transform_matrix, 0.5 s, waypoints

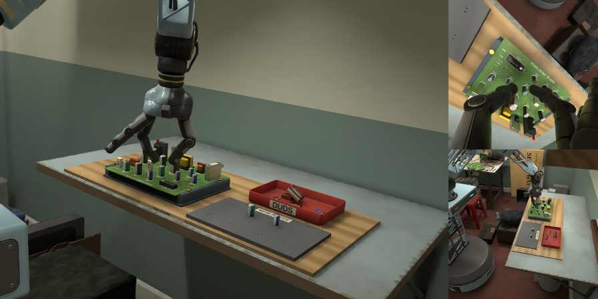R 683 299 902, 2 9 -100, -69 72 5, 22, tips 0 -23 175, 30 125 157, 0 22 178, -30 125 157. Base. Camera -1 -534 1213, 71 66 -26, 69 -72 8
matrix: -0.724 -0.689 0.023 0.683 -0.685 0.723 0.094 0.299 -0.081 0.052 -0.995 0.902; gripper: 0.022; thumb: 0.000 -0.023 0.175; index: 0.030 0.125 0.157; middle: 0.000 0.022 0.178; ring: -0.030 0.125 0.157
base: 0.000 0.000 0.000

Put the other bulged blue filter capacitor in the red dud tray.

matrix: -0.759 -0.650 -0.041 0.663 -0.651 0.758 0.041 0.323 0.004 0.058 -0.998 0.899; gripper: 0.021; middle: 0.000 0.022 0.177; ring: -0.030 0.124 0.157
